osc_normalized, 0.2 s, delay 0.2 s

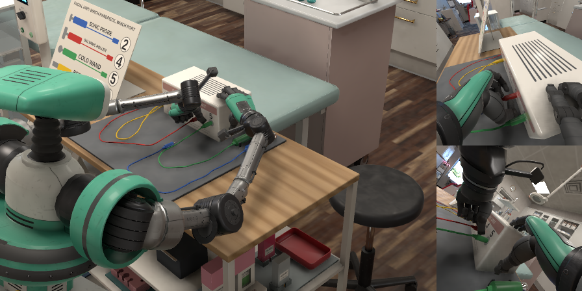R 740 23 97, 39 64 -66, 33 57 75, 96, tips 15 -12 123, 21 106 124, 4 106 125, -13 107 122, -28 104 102. L 707 113 63, 48 -7 -88, -15 -99 0, 11, tips 17 -28 106, 18 -64 108, 7 -43 73, -10 -39 63, -21 -39 58. Base. Camera -636 -996 1037, 68 52 -52, 60 -80 -2

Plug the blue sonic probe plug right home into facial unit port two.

[0.000, 0.000, 0.000, 0.000, 0.000, 0.000, -0.85, 0.000, 0.000, 0.000, 0.000, 0.000, 0.000, 0.000, 0.000, 0.000, 0.000, 0.000, 0.000, 0.000, 0.000, 0.000, -0.192, 0.023, 0.017, 0.009, 0.009, -0.010, 0.91, 0.000, -0.016, 0.001, 0.000, 0.007, 0.000, 0.000, 0.000, 0.000, 0.000, 0.000, 0.000, 0.000, 0.000, 0.000, 0.000, 0.000, 0.000]
